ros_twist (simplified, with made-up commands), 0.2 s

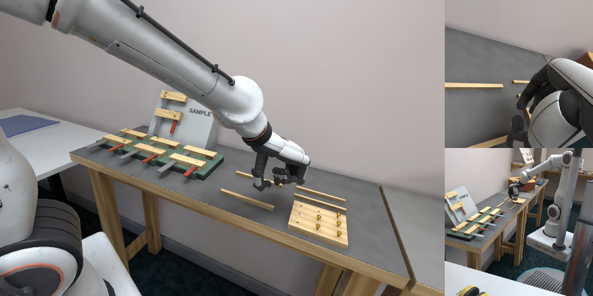R 551 -88 54, 8 -1 -100, 95 -31 8, 3, tips 24 50 155, 26 85 157, 9 62 106, -14 57 94, -30 55 85. Base. Camera 95 -330 392, 65 63 -42, 72 -69 6

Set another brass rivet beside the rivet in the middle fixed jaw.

twist: {linear: {x: 0.032, y: -0.261, z: -0.006}, angular: {x: 0.00, y: 0.00, z: 0.00}}
gripper: {position: 0.003}
thumb: {thumb_x: 0.000, thumb_y: 0.000, thumb_z: 0.000}
index: {index_x: 0.000, index_y: 0.000, index_z: 0.000}
middle: {middle_x: 0.000, middle_y: 0.000, middle_z: 0.000}
ring: {ring_x: 0.000, ring_y: 0.000, ring_z: 0.000}
little: {little_x: 0.000, little_y: 0.000, little_z: 0.000}
cmd_vel: {linear: {x: 0.000, y: 0.000}, angular: {z: 0.00}}
